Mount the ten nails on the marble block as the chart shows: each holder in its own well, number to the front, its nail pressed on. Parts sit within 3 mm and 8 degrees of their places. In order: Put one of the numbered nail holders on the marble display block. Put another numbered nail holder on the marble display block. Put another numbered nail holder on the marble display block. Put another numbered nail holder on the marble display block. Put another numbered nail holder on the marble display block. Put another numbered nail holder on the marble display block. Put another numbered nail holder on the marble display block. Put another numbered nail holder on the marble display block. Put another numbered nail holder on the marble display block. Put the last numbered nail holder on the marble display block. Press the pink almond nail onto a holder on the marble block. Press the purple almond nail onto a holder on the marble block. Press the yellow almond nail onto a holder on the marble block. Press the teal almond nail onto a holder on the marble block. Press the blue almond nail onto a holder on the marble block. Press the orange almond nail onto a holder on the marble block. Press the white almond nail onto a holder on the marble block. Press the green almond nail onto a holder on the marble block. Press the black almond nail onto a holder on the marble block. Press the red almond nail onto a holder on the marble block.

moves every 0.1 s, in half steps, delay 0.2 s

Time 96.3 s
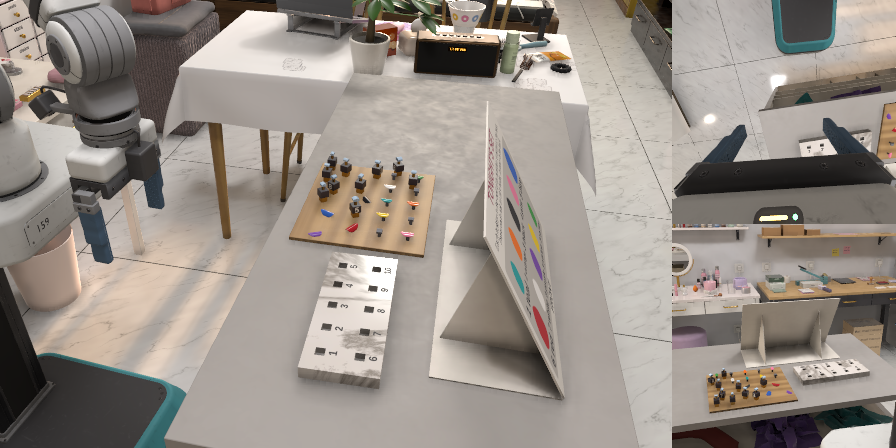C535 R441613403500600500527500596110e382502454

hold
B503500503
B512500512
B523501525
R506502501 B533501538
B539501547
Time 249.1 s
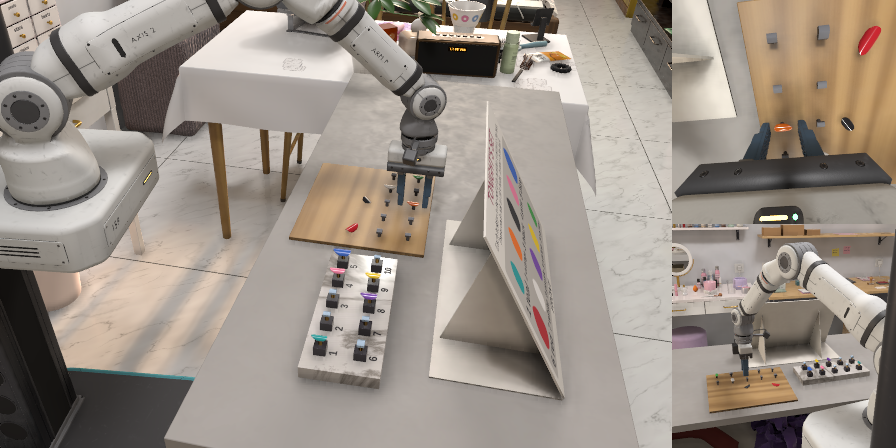C535 R544671511500600500402500520039e473554493

R500500500
hold
hold
hold
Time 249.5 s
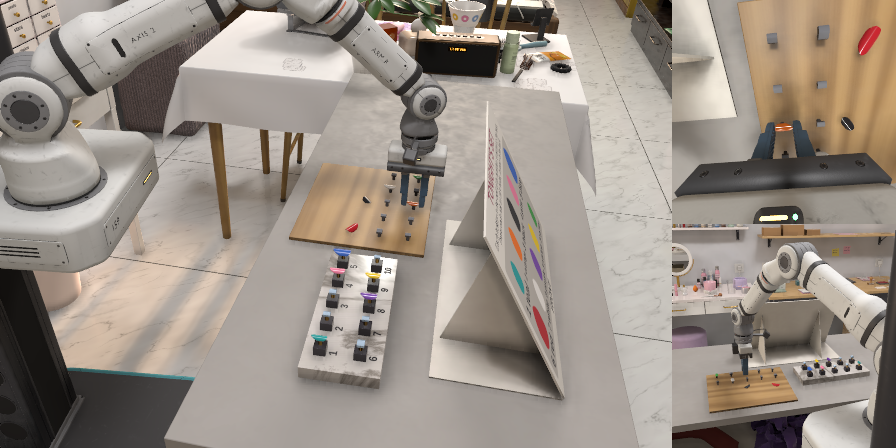C535 R544671511500600500402500520024e473554493

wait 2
R500490500
R499476497
R490448479
R479428456
R462432420
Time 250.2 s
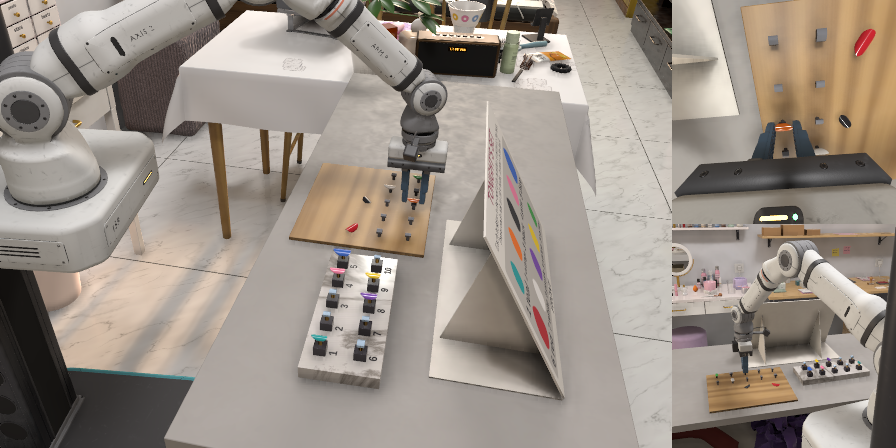C535 R544669511500600500402500520024e472553493

R446456393499498502500
R439482376
R439494371
R438500370
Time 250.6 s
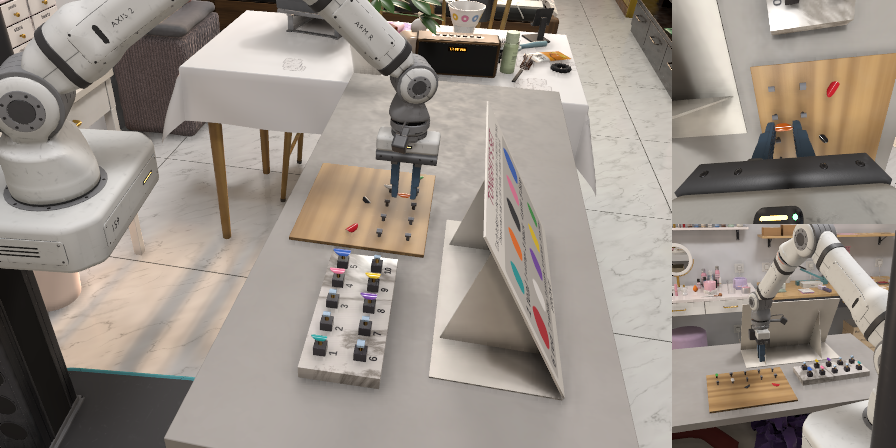C535 R535656493500600500402500519024e466539484

R438500370500498500500
R438500370
R438500373497498501500
R438500373497498501500
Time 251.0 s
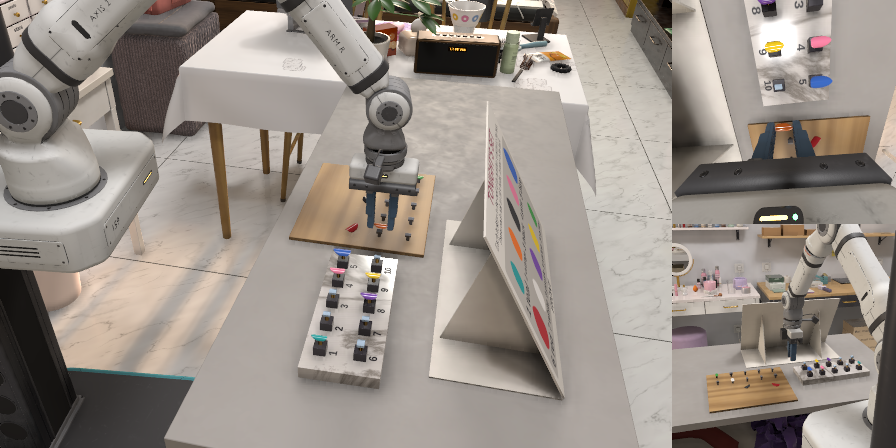C535 R524656470500600501402500519024e460530470

R438500373
R442500375
R445502383
R454506405499498502500
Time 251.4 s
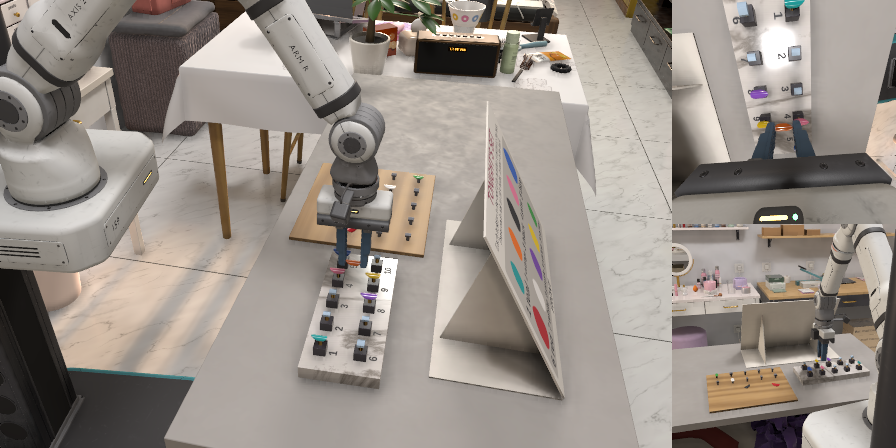C535 R510656440500600501402500517024e454525456

R466506429
R481508457
R490508479498500499500
R496506494
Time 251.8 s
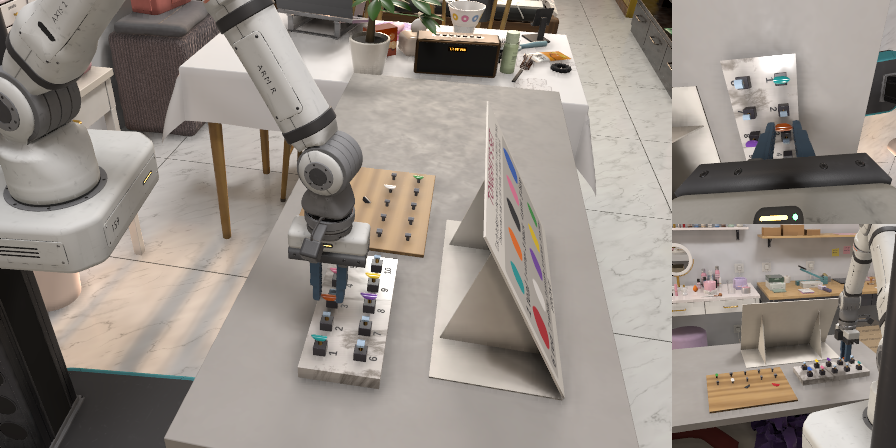C535 R501657422500600501401500516024e449525445

hold
hold
R502508501
R500516500
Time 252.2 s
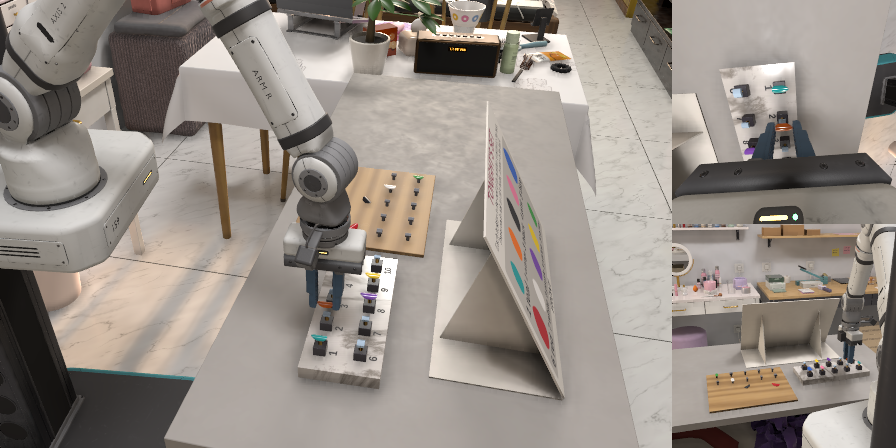C535 R501658421500600500401500516024e449525443

R500520500
R500518500
R499516502
R500514500
